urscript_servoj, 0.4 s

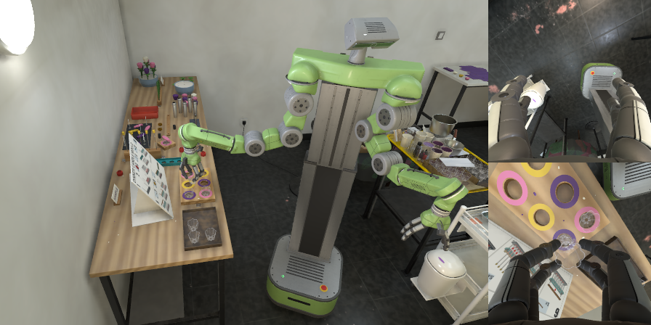R joints 69 6 53 48 53 -138 -95, 256 -646 143, 0 1 -100, 20 98 1, 27, tips 19 -21 147, 18 22 146, -18 22 146, -18 -22 146. L joints 36 -41 91 64 62 -150 116, 353 394 188, 0 0 -100, 0 -100 0, 126, tips 18 74 147, 18 -74 147, -18 -74 147, -18 74 147. Torso joints 823. Base. Camera 1355 -56 1122, -78 -23 -58, -31 95 4
servoj([1.2025, 0.1016, 0.9324, 0.8455, 0.9234, -2.4080, -1.6496]) # right
rq_move(201) # right
set_thumb([0.019, -0.021, 0.147]) # right
set_index([0.018, 0.022, 0.146]) # right
set_middle([-0.018, 0.022, 0.146]) # right
set_ring([-0.018, -0.022, 0.146]) # right
servoj([0.6292, -0.7137, 1.5845, 1.1101, 1.0789, -2.6179, 2.0201]) # left
rq_move(0) # left
set_thumb([0.018, 0.074, 0.147]) # left
set_index([0.018, -0.074, 0.147]) # left
set_middle([-0.018, -0.074, 0.147]) # left
set_ring([-0.018, 0.074, 0.147]) # left
set_torso([0.823])
set_base([0.000, 0.000, 0.0000])

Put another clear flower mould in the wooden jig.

servoj([1.3323, 0.2764, 0.7464, 0.7661, 0.8043, -2.2386, -1.7161]) # right
rq_move(231) # right
set_thumb([0.019, -0.018, 0.146]) # right
set_index([0.018, 0.019, 0.146]) # right
set_middle([-0.018, 0.020, 0.146]) # right
set_ring([-0.018, -0.019, 0.145]) # right
servoj([0.6286, -0.7130, 1.5837, 1.1104, 1.0777, -2.6176, 2.0200]) # left
set_base([0.000, 0.000, -0.0001])
